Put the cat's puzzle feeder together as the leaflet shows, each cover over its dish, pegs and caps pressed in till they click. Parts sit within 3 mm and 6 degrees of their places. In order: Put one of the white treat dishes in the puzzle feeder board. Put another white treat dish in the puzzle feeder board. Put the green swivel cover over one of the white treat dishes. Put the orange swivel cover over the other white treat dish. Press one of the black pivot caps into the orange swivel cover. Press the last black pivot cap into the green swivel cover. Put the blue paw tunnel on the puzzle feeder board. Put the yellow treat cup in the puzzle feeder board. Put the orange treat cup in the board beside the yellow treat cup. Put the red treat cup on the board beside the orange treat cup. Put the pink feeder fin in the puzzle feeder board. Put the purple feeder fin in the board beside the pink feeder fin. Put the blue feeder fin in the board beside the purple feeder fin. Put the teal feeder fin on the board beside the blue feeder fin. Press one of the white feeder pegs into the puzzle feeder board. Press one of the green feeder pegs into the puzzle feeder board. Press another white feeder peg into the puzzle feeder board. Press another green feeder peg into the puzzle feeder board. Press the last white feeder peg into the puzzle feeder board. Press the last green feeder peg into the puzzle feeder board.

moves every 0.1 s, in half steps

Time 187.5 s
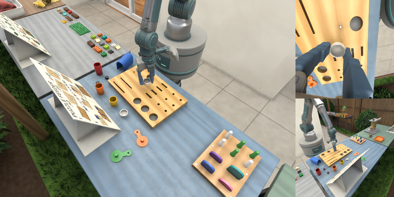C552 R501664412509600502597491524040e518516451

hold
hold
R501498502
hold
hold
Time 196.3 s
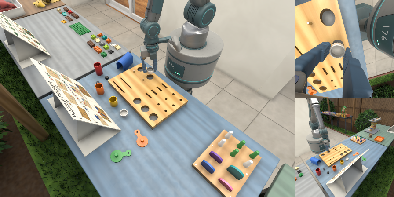C552 R509664432510599500599490513041e530511451

B495564500
B495565500
B495565500
B495561500
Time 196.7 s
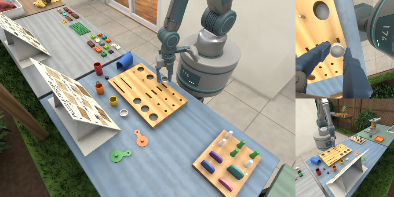C552 R528664413510599500599490513041e549511431

B495554500
B496546500
B497536500
B498524500
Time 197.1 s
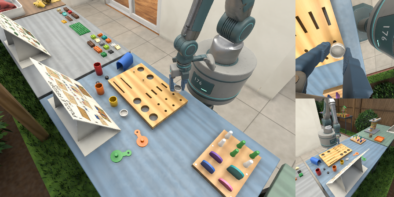C552 R543664398510599500599490513041e564511417

B499511500
hold
hold
hold
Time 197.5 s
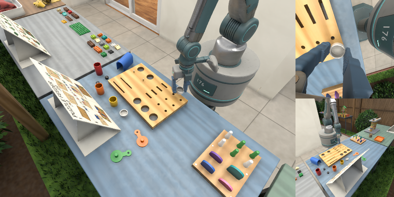C552 R545664397510599500599490513041e566511415

hold
R497484506
R488470514500502500500
R467466530500506500500
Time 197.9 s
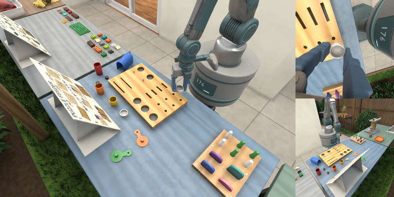C552 R544662397510599500599490513041e568509418

R447474547500508500500
R430488564500510500500
R419500574502512500500
R415508577502514502500
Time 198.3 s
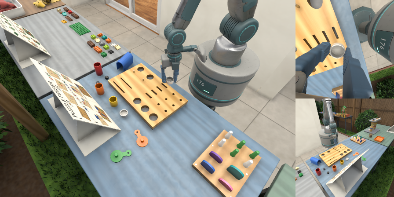C552 R532658408511599498599489507041e563509426

R417512575502514502500
R425516567504512502500
R435518559504510502500
R446522548502508502500
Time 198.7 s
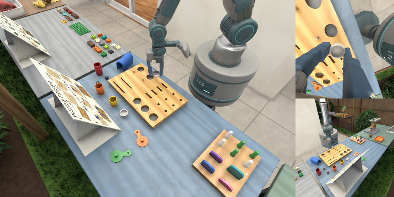C552 R513661425511599497599489497041e552514433

R455524541502506502500
R467528529502504502500
R481530519
R492526508
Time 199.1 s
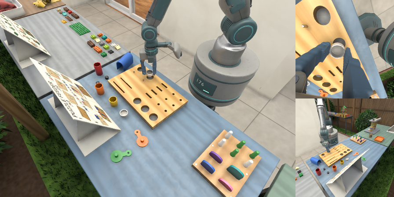C552 R505668432511599498599489493041e543520437

R498520502
R502512500
R504504500
R504500500
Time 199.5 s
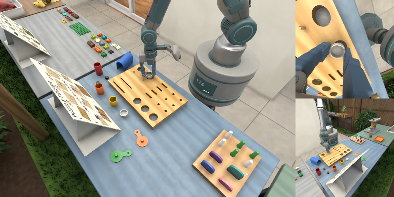C552 R505671432510599498599490494041e541522436

hold
hold
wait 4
R504498498
hold
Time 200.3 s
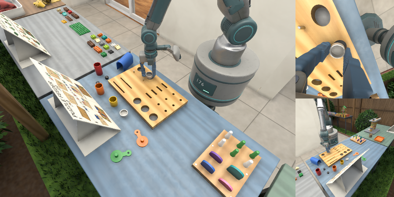C552 R505671432510599498599490493041e541522436

hold
hold
R508498506500502502500
R513500509
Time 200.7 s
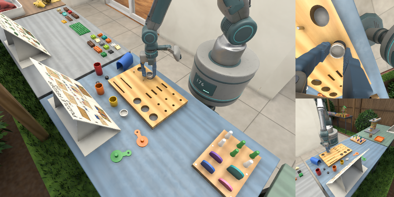C552 R506671432510600498599490493041e541522436

R510502507
R506502504
R504504502
R502504500
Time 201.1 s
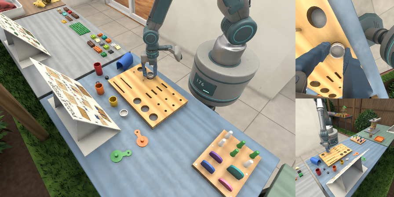C552 R507672433509600498599490493041e541522437

R502506500
R502506500
R502506500
R502506500
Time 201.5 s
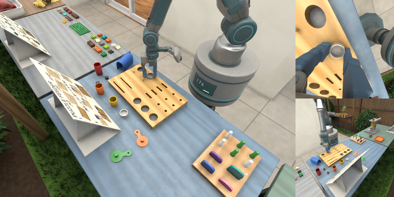C552 R507674433510600498599490493041e539523437

hold
hold
hold
R504498500500500500510
R504498500500500500508
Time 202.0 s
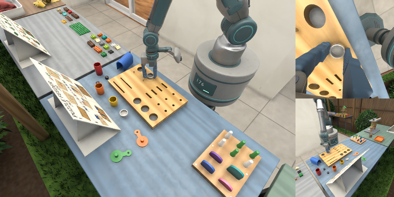C552 R507675433510600498599490493041e539523437

hold
hold
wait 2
R502496500
R502494500
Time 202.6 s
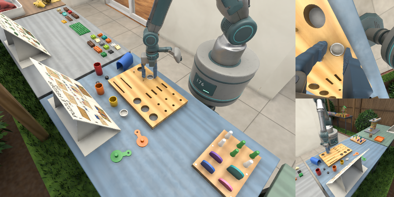C552 R507675433510600498599490493049e539523437

R504486500
R504476500
R500466494
R495460484
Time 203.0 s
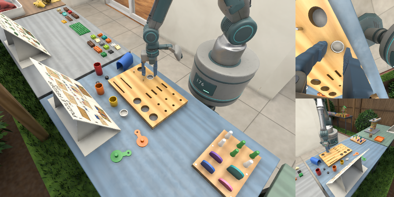C552 R507670432509600498599490493049e542521437

R484460463500500500503
R472466438
R460476414500500500505
R453488399
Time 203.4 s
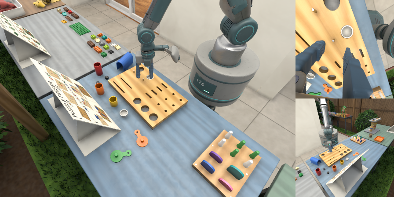C552 R500664418510600499599490493054e545519430

R449496391498500500500
R447500389
R449502391
R451506393
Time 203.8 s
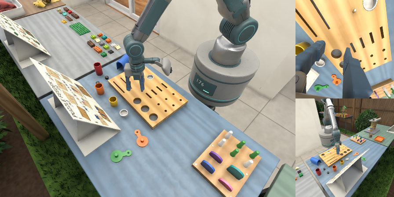C552 R488664395510599499599490492054e540526418

R455508401
R458510413
R465512424
R470516434
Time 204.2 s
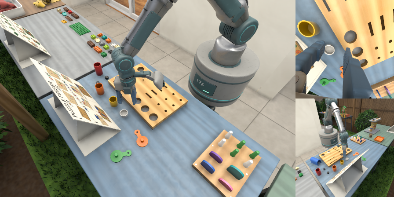C552 R479667376510599498599490492054e535535408

R477522449
R484528465
R491526481
R497522492
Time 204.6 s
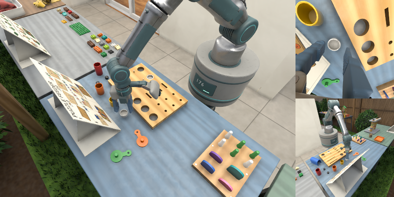C552 R476673370510599498599490492054e531542403

R502514498
R502508500
R502504500
R502500502
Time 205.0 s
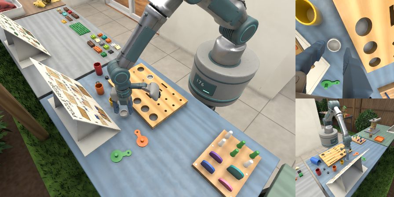C552 R476675370510600498599490492054e530544402

hold
hold
hold
R492504503
R484514505
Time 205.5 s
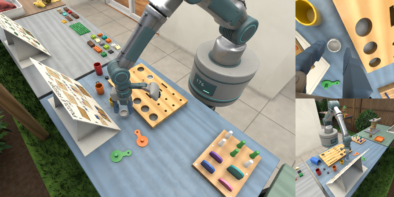C552 R475675370509600498599490492054e529544403

R488524505
R496526502
R500520502
R500510502
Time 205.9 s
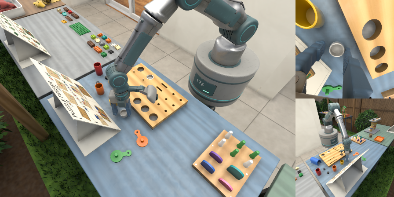C552 R473680370510599498599490492054e527548402

hold
R502498500
R502496500500500500482
hold
hold
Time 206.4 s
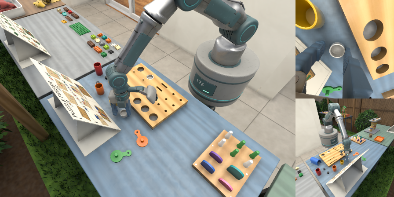C552 R473681371510599498599490492053e526549402

hold
hold
hold
R502498500500500500493
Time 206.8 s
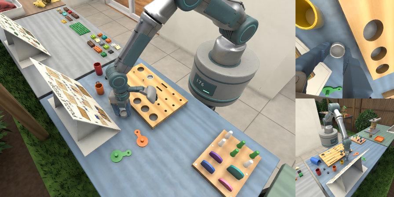C552 R473681371510599498599490492040e526549402

R502498500500500500504
hold
hold
hold
hold
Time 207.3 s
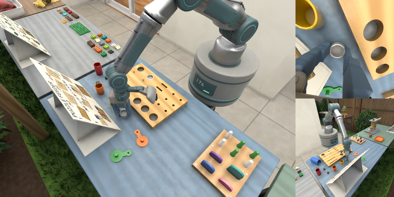C552 R473681371510599498599490492040e526549402

R502480502
R505460508
R510442525
R513440547
